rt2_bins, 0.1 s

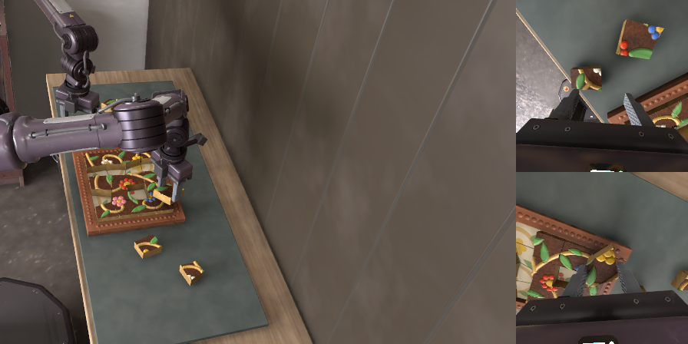R 506 -99 95, 0 -1 -100, 39 -92 1, 49. L 335 231 75, 1 0 -100, 77 -64 1, 74. Base. Camera 96 -1156 1245, 40 63 -67, 91 -38 18

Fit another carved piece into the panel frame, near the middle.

0 121 149 128 128 128 159 164 126 134 125 128 128 133 84 128 128 128
